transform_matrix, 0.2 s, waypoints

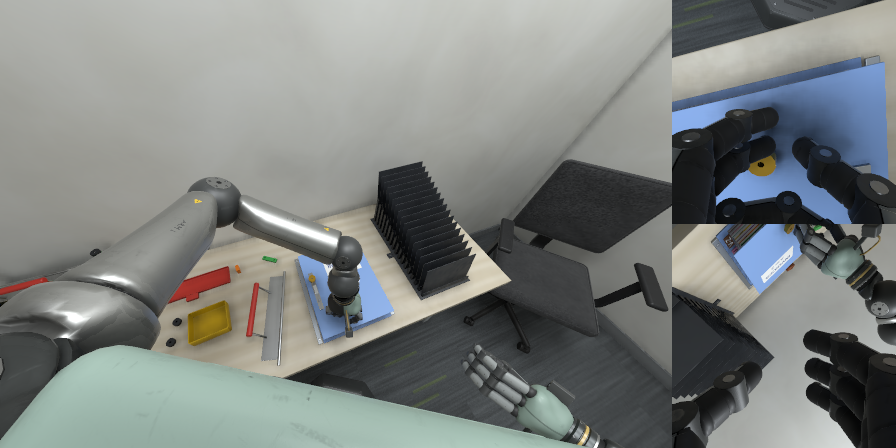R 272 -276 240, 68 69 -26, -41 65 64, 32, tips 0 -26 145, 23 23 147, 0 24 147, -23 24 146. L 365 27 78, 1 -3 -100, -22 98 -4, 12, tips 0 15 144, 23 -13 146, 0 -14 145, -23 22 98. Base. Head 10 50. Camera 129 11 797, 63 11 -77, 17 -98 0
right matrix: -0.610 -0.411 0.677 0.272 0.324 0.651 0.687 -0.276 -0.723 0.639 -0.264 0.240; gripper: 0.032; thumb: 0.000 -0.026 0.145; index: 0.023 0.023 0.147; middle: 0.000 0.024 0.147; ring: -0.023 0.024 0.146
left matrix: -0.977 -0.215 0.010 0.365 -0.215 0.976 -0.034 0.027 -0.002 -0.035 -0.999 0.078; gripper: 0.012; thumb: 0.000 0.015 0.144; index: 0.023 -0.013 0.146; middle: 0.000 -0.014 0.145; ring: -0.023 0.022 0.098
base: 0.000 0.000 0.000
head: 0.176 0.872

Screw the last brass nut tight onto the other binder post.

right matrix: -0.610 -0.411 0.677 0.272 0.323 0.651 0.686 -0.276 -0.723 0.638 -0.265 0.240; index: 0.023 0.023 0.146; middle: 0.000 0.023 0.147
left matrix: -0.977 -0.215 0.010 0.367 -0.215 0.976 -0.034 0.027 -0.003 -0.035 -0.999 0.087; gripper: 0.011; thumb: 0.000 0.016 0.144
